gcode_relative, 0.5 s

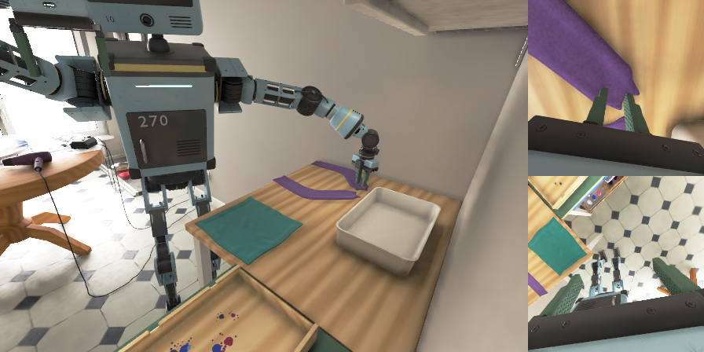R 392 -183 492, 0 0 -100, 0 -100 0, 110. L 287 789 31, -1 1 -100, 100 7 -1, 26. Base. Camera 1036 -36 510, -83 37 -41, 39 92 2

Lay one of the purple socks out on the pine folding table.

T2 G91 G1 X-0.1 Y0.2 Z-15.3 A-0.1 B0.1 C0.1 S26.0
